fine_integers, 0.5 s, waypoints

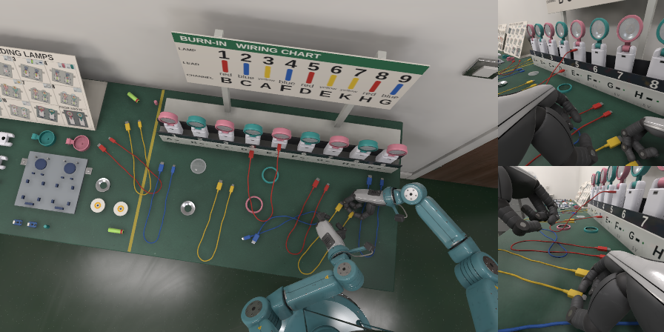R 512 -73 -3, -45 44 -78, 69 73 1, 1, tips 19 33 106, 19 56 108, 7 43 73. L 490 9 82, 42 -43 -80, -71 -70 0, 12, tips 17 -28 106, 17 -66 108, 7 -44 74. Base. Camera 387 304 1357, 24 -4 -97, -13 -99 1
51229,-7292,-325,-9193,-23173,-3356,146,1866,3328,10618,1873,5626,10753,652,4322,7278,49040,950,8160,25508,-10655,8581,1200,1700,-2794,10619,1727,-6618,10811,666,-4371,7372,0,0,0

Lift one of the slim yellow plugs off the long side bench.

51068,-7304,1185,-9185,-23152,-3290,0,1846,3761,10429,1968,5197,10581,654,4328,6696,49111,974,8150,25507,-10651,8574,1213,1698,-2801,10619,1709,-6603,10810,666,-4376,7387,8,-9,-3
